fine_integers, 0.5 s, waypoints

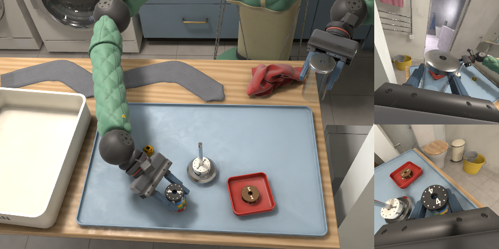R 1051 123 53, 8 81 -57, 100 -10 0, 44. L 714 349 260, 96 -9 -26, -9 -100 0, 57. Camera 1428 386 1023, -50 -29 -82, -42 90 -6
105130,12259,5347,-17371,-15734,-9025,4399,71422,34863,25961,24467,-1058,18789,5702

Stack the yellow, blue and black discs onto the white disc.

104038,11886,11881,-17644,-15522,-9112,3388,71455,34860,25959,24463,-1058,18789,4719
